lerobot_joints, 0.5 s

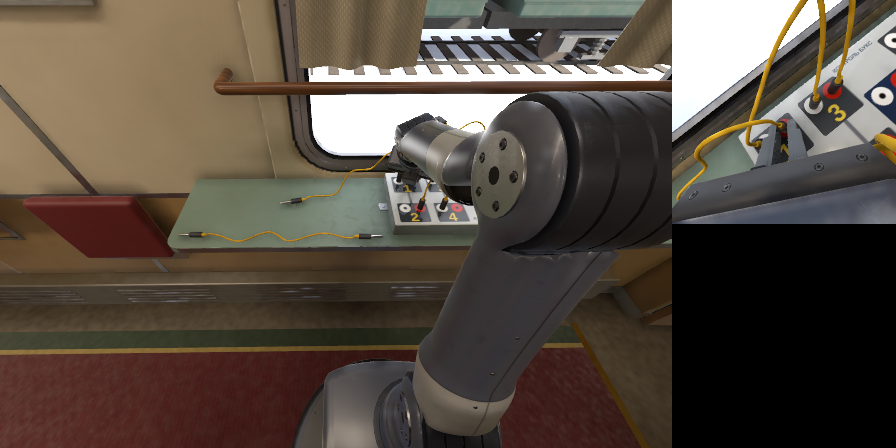R joints -1 20 93 -23 37 38, 571 -46 62, 51 -23 -83, -39 -92 2, 12. Torso joints 299. Base. Head 0 50. Camera 19 154 520, 65 0 -76, 0 -100 0
{"j1.pos": -0.8, "j2.pos": 20.2, "j3.pos": 92.8, "j4.pos": -23.2, "j5.pos": 37.4, "j6.pos": 38.4, "grip.pos": 11, "t1.pos": 298.6, "forward.pos": 0.0, "left.pos": 0.0, "turn_left.pos": 0.0, "pan.pos": 0.0, "tilt.pos": 49.6}

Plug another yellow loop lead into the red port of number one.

{"j1.pos": -1.0, "j2.pos": 19.7, "j3.pos": 93.0, "j4.pos": -23.2, "j5.pos": 38.0, "j6.pos": 38.4, "grip.pos": 25, "t1.pos": 299.3, "forward.pos": -0.1, "left.pos": 0.0, "turn_left.pos": 0.0, "pan.pos": 0.0, "tilt.pos": 49.6}
